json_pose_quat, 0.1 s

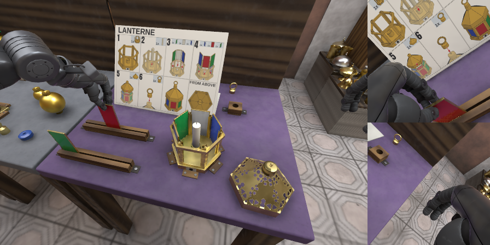R 490 -315 205, 0 0 -100, 100 1 0, 48, tips 15 15 125, 23 78 126, 6 79 126, -10 40 66, -21 39 60. L 576 304 125, 1 0 -100, -99 13 -1, 0, tips 15 -40 124, 24 -52 125, 7 -52 125, -10 -40 61, -21 -40 55. Base. Head 6 32. Camera 189 10 451, 71 10 -70, 11 -99 -2
{"right": {"position": [0.490, -0.315, 0.205], "rotation": [0.001, 0.705, 0.710, -0.002], "gripper": 0.048, "thumb": [0.015, 0.015, 0.125], "index": [0.023, 0.078, 0.126], "middle": [0.006, 0.079, 0.126], "ring": [-0.010, 0.040, 0.066], "little": [-0.021, 0.039, 0.060]}, "left": {"position": [0.576, 0.304, 0.125], "rotation": [0.003, -0.659, 0.752, -0.001], "gripper": 0.000, "thumb": [0.015, -0.040, 0.124], "index": [0.024, -0.052, 0.125], "middle": [0.007, -0.052, 0.125], "ring": [-0.010, -0.040, 0.061], "little": [-0.021, -0.040, 0.055]}, "base": [0.000, 0.000, 0.000], "head": [0.113, 0.560]}

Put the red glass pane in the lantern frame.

{"right": {"index": [0.023, 0.079, 0.126], "little": [-0.021, 0.039, 0.059]}, "left": {"position": [0.575, 0.304, 0.172], "rotation": [0.004, -0.658, 0.753, -0.002], "thumb": [0.021, -0.079, 0.100], "index": [0.018, -0.031, 0.115], "middle": [0.004, -0.032, 0.113], "ring": [-0.010, -0.040, 0.059], "little": [-0.021, -0.039, 0.054]}, "head": [0.114, 0.562]}
